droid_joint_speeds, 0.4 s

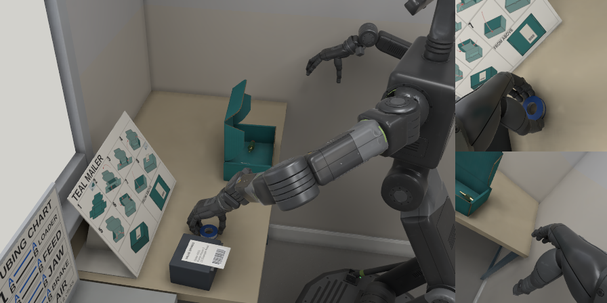R joints -9 58 16 121 63 -63 1, 406 -373 1013, 16 5 -99, 94 30 17, 96, tips 15 -12 123, 21 106 124, 4 107 125, -12 107 122, -28 104 103. L joints 79 68 -121 102 24 -37 89, 438 391 839, 0 0 -100, -98 -19 0, 50, tips 15 -12 125, 21 -76 126, 4 -77 126, -12 -77 122, -27 -71 109. Torso joints 384. Base. Camera -158 1295 1901, 41 -70 -59, -86 -51 1

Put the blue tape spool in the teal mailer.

[0.00, 0.00, 0.00, 0.00, 0.00, 0.00, 0.00, 0.00, 0.000, 0.000, 0.000, 0.000, 0.000, 0.000, 0.000, 0.000, 0.000, 0.000, 0.000, 0.000, 0.000, 0.000, 0.000, 0.00, 0.00, 0.00, 0.00, 0.00, 0.00, 0.00, 0.61, 0.000, -0.031, -0.002, 0.000, 0.011, -0.002, 0.000, 0.010, -0.002, 0.000, 0.014, 0.000, 0.000, -0.007, 0.000, 0.000, 0.000, 0.000, 0.000]
